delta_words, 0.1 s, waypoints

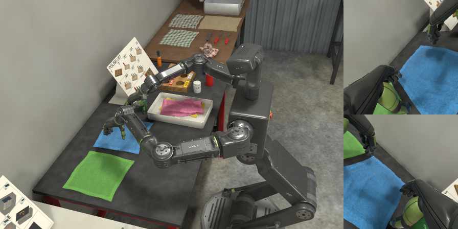R -270 1108 1465, -2 100 2, -98 -3 18, 72, tips 15 3 124, 21 90 125, 4 90 125, -13 91 122, -28 93 108. L -351 1105 1279, -3 100 2, 82 4 -57, 72, tips 15 -3 125, 21 -90 125, 4 -90 126, -13 -91 122, -27 -91 109. Base. Camera 1206, -4 61 79, 100 6 0

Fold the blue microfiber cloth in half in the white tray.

R left 42 down 20 away 19 ccw 7 close 1t500500500i500500500m500500500r500500500l500500501 L left 19 down 20 away 12 ccw 7 close 1t500500500i500500500m500500500r500500500l500499500 B500500500
